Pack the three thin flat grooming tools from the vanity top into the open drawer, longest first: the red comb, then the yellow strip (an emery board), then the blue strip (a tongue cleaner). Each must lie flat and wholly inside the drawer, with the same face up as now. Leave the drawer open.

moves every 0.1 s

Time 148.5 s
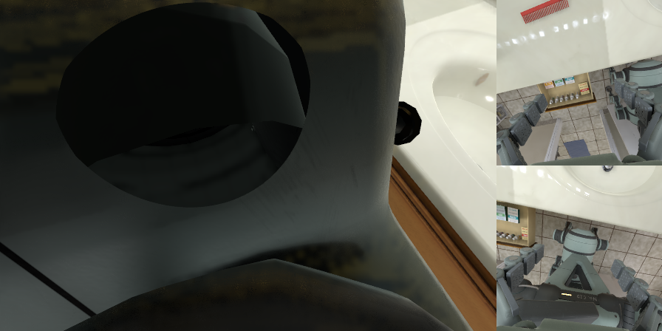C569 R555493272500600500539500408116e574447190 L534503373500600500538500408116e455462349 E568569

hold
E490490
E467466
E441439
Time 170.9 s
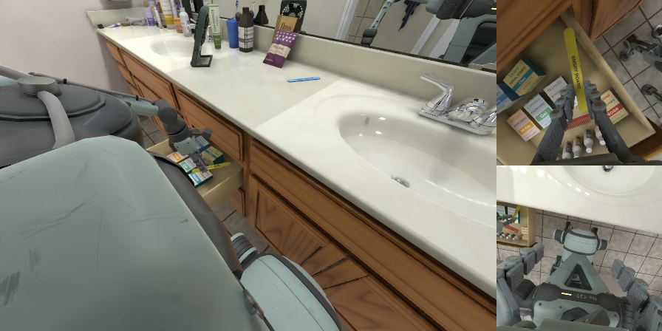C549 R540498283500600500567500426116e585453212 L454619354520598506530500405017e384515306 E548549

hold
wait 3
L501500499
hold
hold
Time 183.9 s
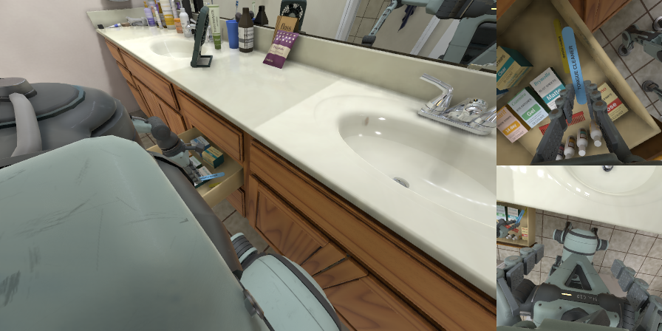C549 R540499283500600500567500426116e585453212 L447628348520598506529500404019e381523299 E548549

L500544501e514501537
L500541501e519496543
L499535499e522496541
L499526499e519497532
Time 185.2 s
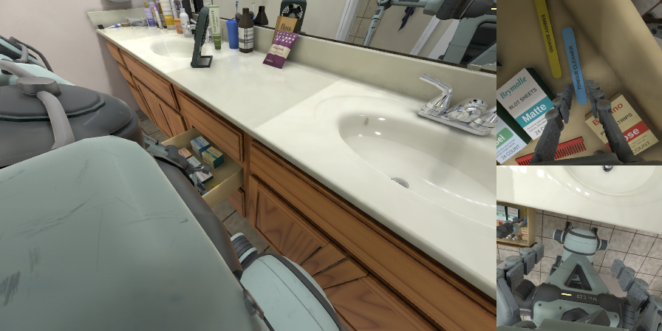C549 R540499283500600500567500426116e585453212 L447655348520598506530500405027e395523325 E548549

L500493500e498494496
L500482500e494487491
L500470500e491479486
L500461500
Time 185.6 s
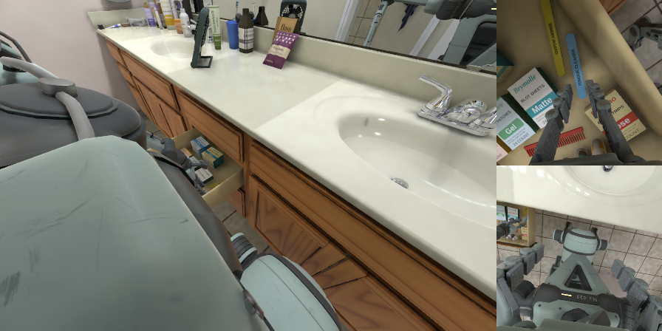C549 R540499283500600500567500426116e585454212 L447646348520598506530500405027e392518322 E548549

L500454500
L500451500
L501449500
L501450500500500500540e488482465
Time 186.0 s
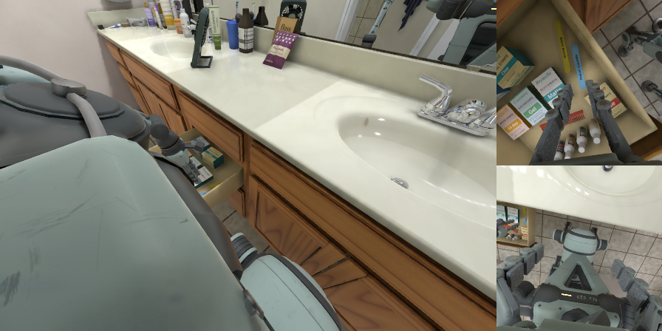C549 R540499283500600500567500426116e585453212 L447624348519598506530500405027e386508308 E548549

L500454500500500500540e490486467
L500459500500500499540e493489472
L501469500500500499540
L501480500499500500540
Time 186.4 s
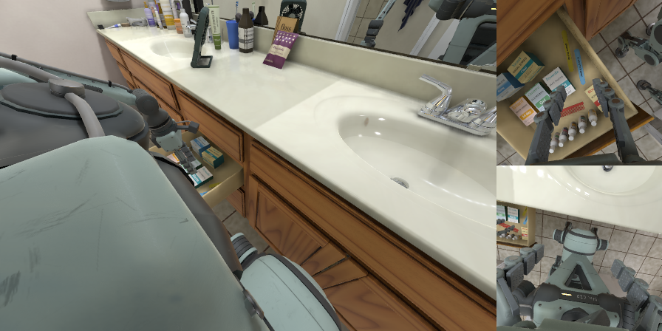C549 R540499283500600500567500426116e585453212 L447607348520598507530500405059e383502296 E548549

L500490500499501500529
L500497500
hold
L500500500
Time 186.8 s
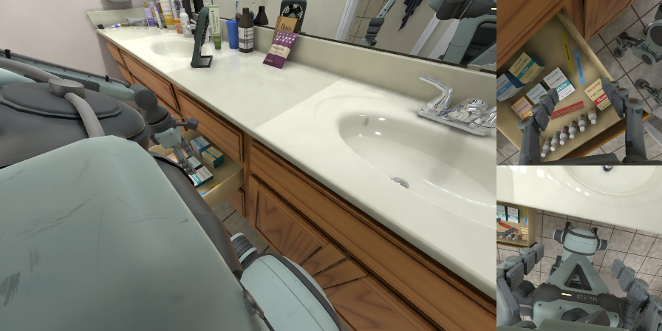C549 R540499283500600500567500426116e585453212 L447606348520598506529500404081e383501294 E548549

hold
hold
hold
hold
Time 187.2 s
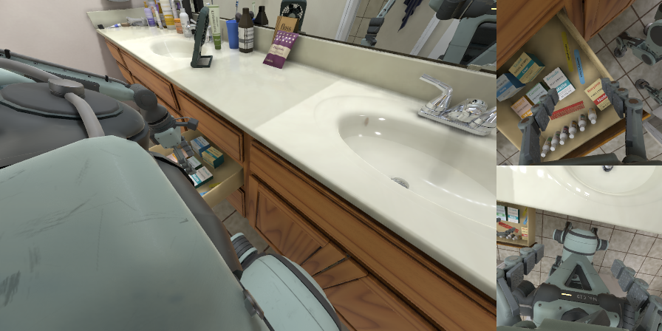C549 R540499283500600500567500426116e585453212 L447606348520598506529500404081e383501294 E548549

hold
hold
hold
hold
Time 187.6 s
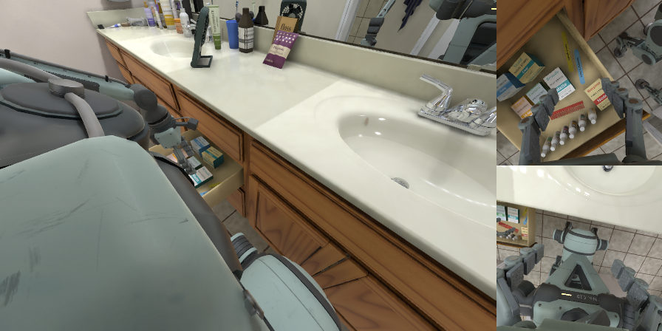C549 R540499283500600500567500426116e585453212 L447606348520598506529500404081e383501294 E548549

done
